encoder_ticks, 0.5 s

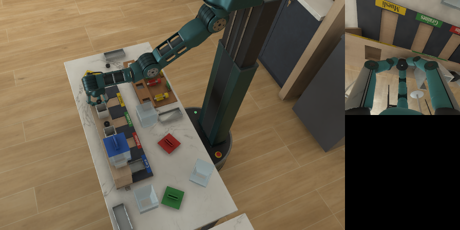R joints -2 52 44 -40 -104 -82, 616 -53 155, 0 0 -100, 23 97 -1, 21, tips 0 -20 152, 16 9 152, -16 9 152. Torso joints 684. Base. Camera 667 850 1347, -26 -49 -83, -92 38 6
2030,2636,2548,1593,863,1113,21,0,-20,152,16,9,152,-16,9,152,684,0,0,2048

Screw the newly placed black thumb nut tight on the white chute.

2032,2637,2546,1592,861,1118,35,0,-26,152,23,13,152,-23,13,152,684,0,0,2048
